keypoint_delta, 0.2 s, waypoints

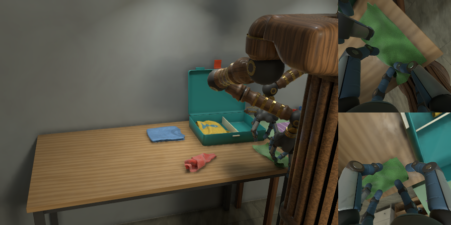R 555 792 1678, 0 100 0, 85 0 52, 50, tips 0 -58 179, 54 0 179, 0 12 179, -70 0 179. L 592 837 1514, -10 93 34, 96 0 28, 0, tips 0 9 178, 70 0 179, 1 -11 178, -115 0 177. Base. Camera 872, 1 37 93, 100 -3 0

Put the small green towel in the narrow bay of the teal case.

R504520496500501507497501494t500500500i500500500m500500500r500500500 L501499491496501499505501501t500496498i500500500m500508496r501500500 B500500500
